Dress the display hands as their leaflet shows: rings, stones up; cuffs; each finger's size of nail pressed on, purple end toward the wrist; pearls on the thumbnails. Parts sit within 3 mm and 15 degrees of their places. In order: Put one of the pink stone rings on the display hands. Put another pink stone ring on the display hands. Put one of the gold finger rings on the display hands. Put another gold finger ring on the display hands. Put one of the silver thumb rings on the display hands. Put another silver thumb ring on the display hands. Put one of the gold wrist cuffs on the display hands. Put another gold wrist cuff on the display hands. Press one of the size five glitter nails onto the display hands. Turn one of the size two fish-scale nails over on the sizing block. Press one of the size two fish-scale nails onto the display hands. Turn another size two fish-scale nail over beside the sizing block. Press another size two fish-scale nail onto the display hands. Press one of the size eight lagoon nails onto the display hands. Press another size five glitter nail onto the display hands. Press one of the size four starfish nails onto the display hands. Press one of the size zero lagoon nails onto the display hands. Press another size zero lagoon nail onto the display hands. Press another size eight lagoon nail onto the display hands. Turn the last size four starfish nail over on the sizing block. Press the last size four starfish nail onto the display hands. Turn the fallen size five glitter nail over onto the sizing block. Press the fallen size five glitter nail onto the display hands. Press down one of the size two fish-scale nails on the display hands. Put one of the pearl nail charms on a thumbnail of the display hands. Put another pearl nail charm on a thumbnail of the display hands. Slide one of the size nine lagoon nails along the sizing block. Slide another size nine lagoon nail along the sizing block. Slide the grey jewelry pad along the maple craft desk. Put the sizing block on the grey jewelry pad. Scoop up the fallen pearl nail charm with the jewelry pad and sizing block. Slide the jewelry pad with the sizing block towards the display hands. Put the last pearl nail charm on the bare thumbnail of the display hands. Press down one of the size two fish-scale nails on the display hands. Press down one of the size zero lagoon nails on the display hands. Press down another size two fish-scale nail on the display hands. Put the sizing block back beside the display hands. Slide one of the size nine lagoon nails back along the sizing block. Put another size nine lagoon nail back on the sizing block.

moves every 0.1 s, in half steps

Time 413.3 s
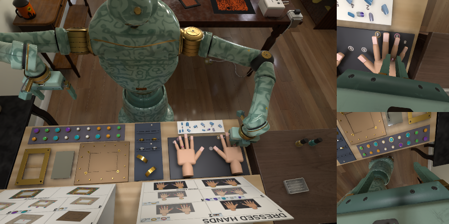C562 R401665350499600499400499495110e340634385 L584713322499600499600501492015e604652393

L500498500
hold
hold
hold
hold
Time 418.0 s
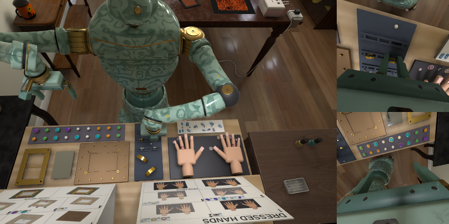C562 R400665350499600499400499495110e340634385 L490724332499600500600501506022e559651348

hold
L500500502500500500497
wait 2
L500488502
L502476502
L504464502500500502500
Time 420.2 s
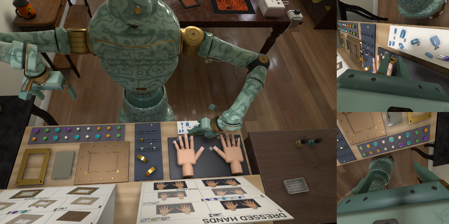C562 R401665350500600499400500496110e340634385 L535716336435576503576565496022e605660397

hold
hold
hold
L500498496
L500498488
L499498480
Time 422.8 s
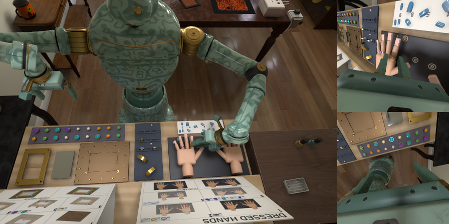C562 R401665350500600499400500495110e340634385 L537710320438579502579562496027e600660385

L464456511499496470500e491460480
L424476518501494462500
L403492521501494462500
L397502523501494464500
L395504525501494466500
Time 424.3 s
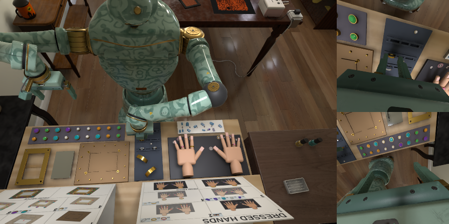C562 R401665350500600499400500496110e340634385 L476718331500600500600500506027e545644344

L498502500
hold
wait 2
L498506502
L498514502
L498520502
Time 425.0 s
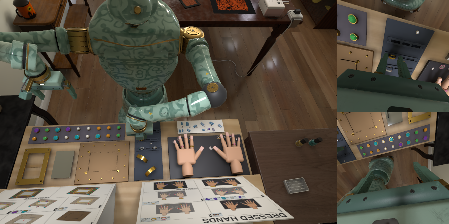C562 R401665350500600499400500496110e340634385 L475720331499600500600501506027e544645344

L500522502
L500518502
L500514500
hold
hold
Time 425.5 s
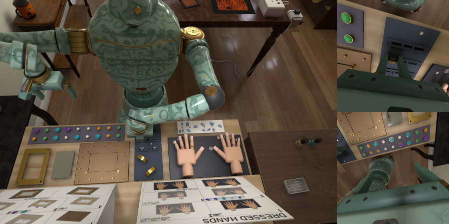C562 R401665350500600499400500496110e340634385 L475724331499600500600501506027e544648344

L500498502500500500497
hold
hold
hold
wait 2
L500500500500500500497
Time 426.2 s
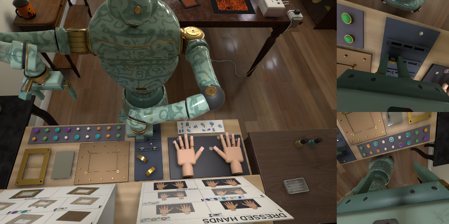C562 R401665350500600499400500496110e340634385 L475724331499600500600501506022e544648344

hold
L500500502500500500497
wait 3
L500488502
L502474502
L508462502
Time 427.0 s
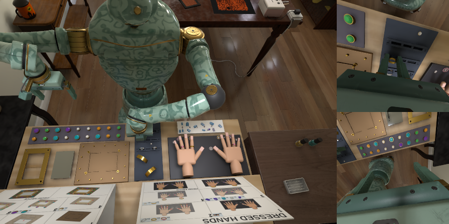C562 R401665350500600499400500496110e340634385 L475722331499600500600501506022e544647344

L520458505500500498500
L548470517500500494500
L579486526502498490500
L595496531502498486500
L599498531502498486500
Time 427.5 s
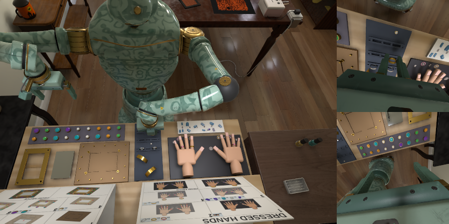C562 R401665350500600499400500496110e340634385 L491716336506600500600494507022e556639348

L599498529502498484500
L601500527502500484500
L603500523503500482500
L605500519503498480500
L604500513501498478500
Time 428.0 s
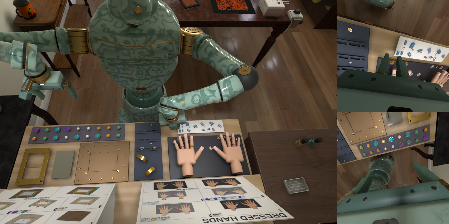C562 R401665350500600499400500496110e340634385 L518716343520598502598480508022e573635357

L604500509501498476500
L604500509503498476500
L604502509503498476500e541500535
L604502507503496476500e545512537
L604500505503496476500e549528541
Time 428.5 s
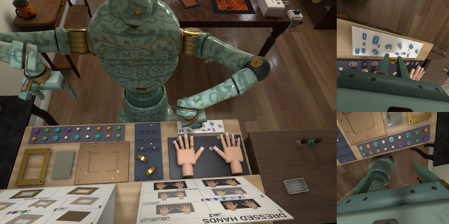C562 R401665350500600499400500496110e340634385 L547716345540592504591460510022e585635368

L598500499501498476500e545536539
L590502489501498478500e531528529
L573502476501498480500
L553502468502500484500
L533502473502500488500
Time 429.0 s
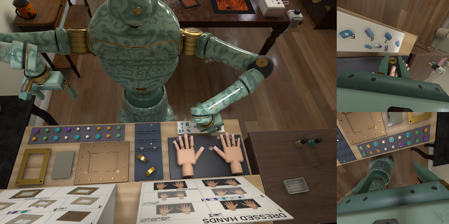C562 R401665350500600499400500496110e340634385 L568717341555583507583445510022e593641374

L519500481
L510498492
hold
L500500500
hold
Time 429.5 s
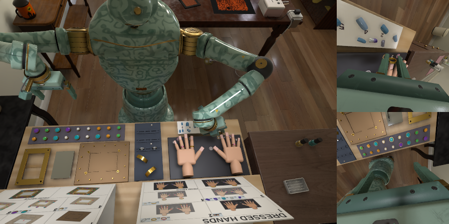C562 R401665350500600499400500496110e340634385 L571717338557582507581442510022e592641373

hold
hold
L500498494
L502498488
L503498480
L503498476
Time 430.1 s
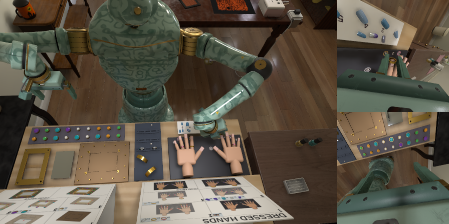C562 R401665350500600499400500496110e340634385 L571717335557582507581442510022e591642372

L503500474
L505500474
L505498472
L505498472
L503500474
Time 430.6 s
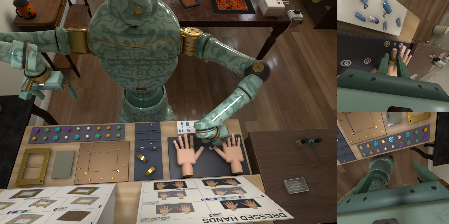C562 R401665350500600499400500496110e340634385 L572717327557582507581442510022e589642369

L503500474
L503498478
L503498482
hold
L500498498500500498504
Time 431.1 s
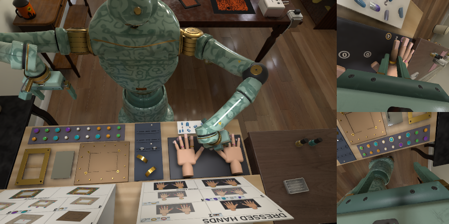C562 R401665350500600499400500496110e340634385 L573717322557582507581442510022e587643367

hold
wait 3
L500500502
hold
hold
L494490500
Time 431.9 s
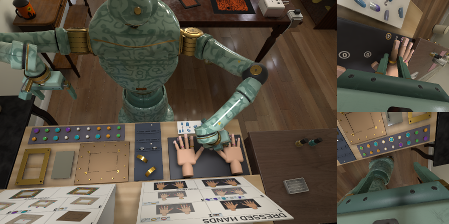C562 R401665350500600499400500496110e340634385 L573717322558581507581442510025e587643367

L486476498498500502500
L474458499498502508500
L460448499498502516506
L434458498499502522500
L410474499497502526500
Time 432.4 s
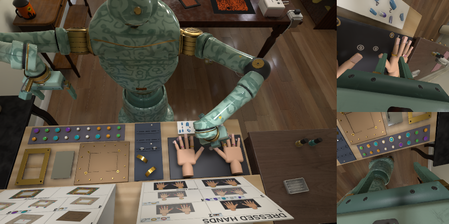C562 R401665350500600499400500496110e340634385 L563707322549587505587451510032e586637367

L396490499497502528500
L392498501499502528500
L392502501499502526500e473512473
L390504501499502526500e469514471
L390504501497502528500
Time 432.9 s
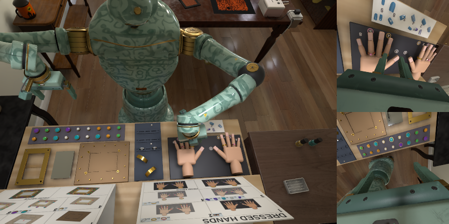C562 R401665350500600499400500496110e340634385 L534706322526597503596474509032e578637360

L392504501497504528500
L392504501497504528500
L392506499499502526500
L396520499499502522500
L404534499498502516500
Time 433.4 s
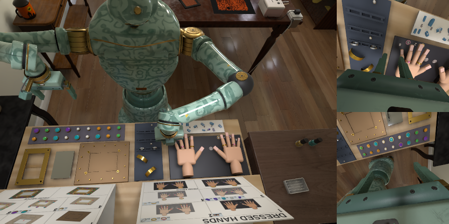C562 R401665350500600499400500496110e340634385 L505708322503600501600497506032e567641353

L424542498498500510500
L446542498
L466534499
L480522499
L490510500
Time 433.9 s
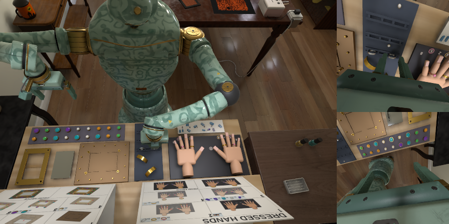C562 R401665350500600499400500496110e340634385 L491717321499600500600501506032e557648347

hold
hold
hold
L500498500
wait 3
L502506500
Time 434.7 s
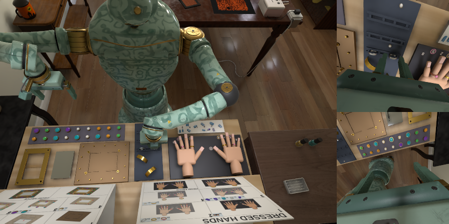C562 R401665350500600499400500496110e340634385 L491718321499600500600501506032e557648347

L502514500
L502520500
L500522502
L500518502
L500514500
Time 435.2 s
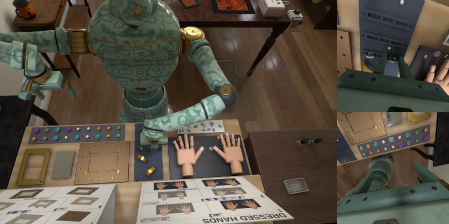C562 R401665350500600499400500496110e340634385 L491723321499600500600501506032e557651347

L500508500
hold
L500498502
L500498502500500500497
hold
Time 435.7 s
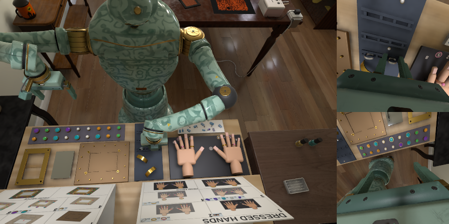C562 R401665350500600499400500496110e340634385 L491724321499600500600501506029e557652347

L500498500500500500497
hold
L500498502500500500497
hold
L500500500500500500497
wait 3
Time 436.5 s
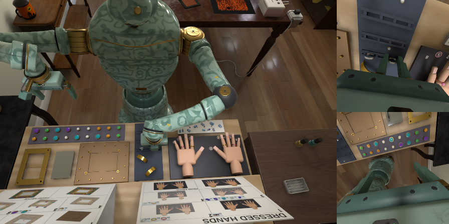C562 R401665350500600499400500496110e340634385 L491724321499600500600501506025e557652347

L500486502
L502472502
L514460502500504500500
L532452503500510500500
L558446504500518500500
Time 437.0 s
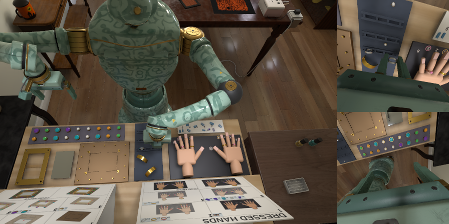C562 R400665350500600499400500496110e340634385 L496714321499600500600501501025e561647349

L578448508500524500500
L592462507500530500500
L600480503500534498500
L604492503502538498500
L606498503502538498500
